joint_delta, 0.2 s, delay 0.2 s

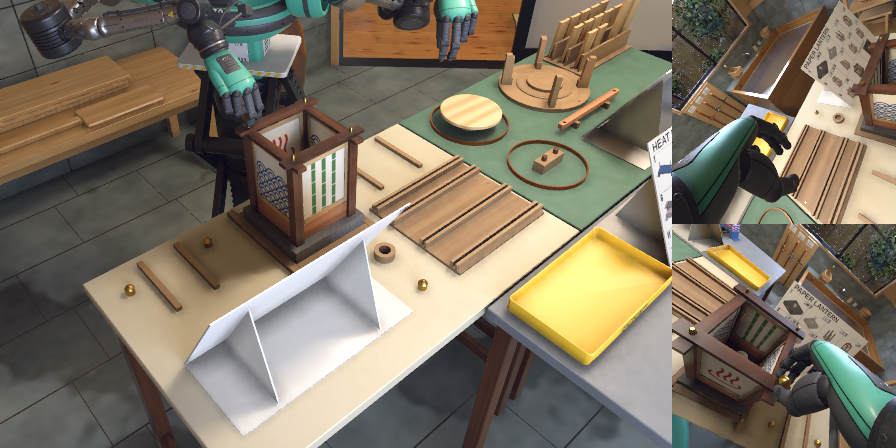R joints 82 18 -78 114 61 -74 45, 359 134 289, -4 2 -100, 63 78 -1, 9, tips 17 39 122, 23 63 123, 3 63 123, -10 40 66, -21 39 60. L joints 133 142 -78 133 87 -101 3, 173 516 382, 0 0 -100, -96 -29 0, 36, tips 15 -21 124, 24 -72 125, 6 -72 126, -10 -40 66, -21 -39 60. Torso joints 323. Base. Camera 1399 505 980, -73 -13 -67, -18 98 1

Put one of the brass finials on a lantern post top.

R494501494500492505501491t501518493i498492497m501492496r500500500l501500499 L500500500500500500500501t500500500r500500500l500500500 B500500500
